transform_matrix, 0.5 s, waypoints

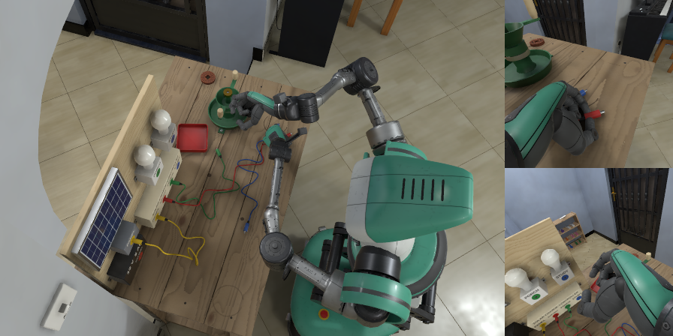R 579 -141 359, 61 54 -59, 66 -75 0, 13, tips 18 27 106, 17 67 108, 6 44 74, -10 40 66, -21 39 59. L 438 -340 -4, -34 -40 -85, -76 65 0, 1, tips 18 -34 106, 19 -57 107, 7 -44 68, -10 -40 60, -21 -40 55. Base. Camera 382 490 1423, 9 -42 -90, -96 -28 4
right matrix: 0.441 0.661 0.607 0.579 0.388 -0.750 0.535 -0.141 0.809 -0.001 -0.588 0.359; gripper: 0.013; thumb: 0.018 0.027 0.106; index: 0.017 0.067 0.108; middle: 0.006 0.044 0.074; ring: -0.010 0.040 0.066; little: -0.021 0.039 0.059
left matrix: -0.554 -0.759 -0.343 0.438 -0.642 0.652 -0.404 -0.340 0.530 -0.004 -0.848 -0.004; gripper: 0.001; thumb: 0.018 -0.034 0.106; index: 0.019 -0.057 0.107; middle: 0.007 -0.044 0.068; ring: -0.010 -0.040 0.060; little: -0.021 -0.040 0.055
base: 0.000 0.000 0.000

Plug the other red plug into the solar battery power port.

right matrix: 0.441 0.662 0.606 0.579 0.388 -0.750 0.535 -0.141 0.809 -0.001 -0.588 0.359
left matrix: -0.467 -0.809 -0.356 0.449 -0.673 0.586 -0.451 -0.307 0.573 0.029 -0.819 0.041; gripper: 0.000; thumb: 0.018 -0.036 0.105; index: 0.020 -0.053 0.106; middle: 0.007 -0.045 0.064; ring: -0.010 -0.042 0.057; little: -0.021 -0.041 0.052
